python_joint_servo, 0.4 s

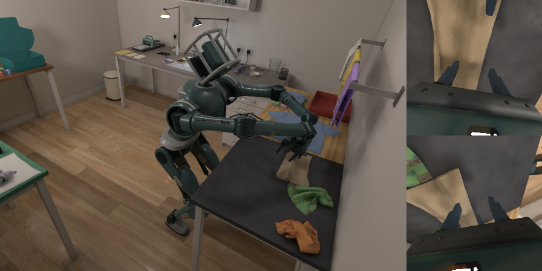R joints 107 5 -116 59 -41 82 136, 503 12 868, -29 22 -93, -95 1 30, 62. L joints 91 29 -91 76 103 -84 -44, 532 116 824, -9 -21 -97, -100 0 9, 67. Torso joints 250. Base. Camera 576 -1011 1592, -39 73 -57, 86 50 6
right.servo_j([1.870, 0.090, -2.022, 1.028, -0.716, 1.435, 2.377])
right.gripper.move(0.062)
left.servo_j([1.591, 0.511, -1.596, 1.326, 1.798, -1.470, -0.763])
left.gripper.move(0.067)
torso.move(0.250)
base.move(0.000, 0.000, 0.000)

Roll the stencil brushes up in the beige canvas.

right.servo_j([1.871, 0.091, -2.023, 1.033, -0.717, 1.432, 2.380])
left.servo_j([1.584, 0.514, -1.597, 1.335, 1.795, -1.463, -0.759])
left.gripper.move(0.073)
